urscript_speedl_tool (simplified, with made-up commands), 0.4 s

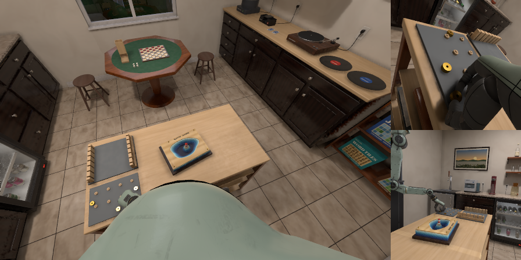R -365 949 157, 0 100 0, -87 0 49, 8, tips 23 36 128, 24 74 129, 8 53 86, -13 48 76. Base. Camera 954, 0 80 59, 100 0 0

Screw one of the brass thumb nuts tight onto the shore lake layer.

speedl(in_tool([-0.020, 0.002, -0.039, -0.01, -0.02, -0.02]), a=5)
rq_move(255)
set_thumb([0.000, 0.006, 0.001])
set_index([0.000, -0.007, 0.001])
set_middle([0.000, 0.000, -0.014])
set_ring([0.000, 0.003, -0.011])
set_base([0.000, 0.000, 0.000])
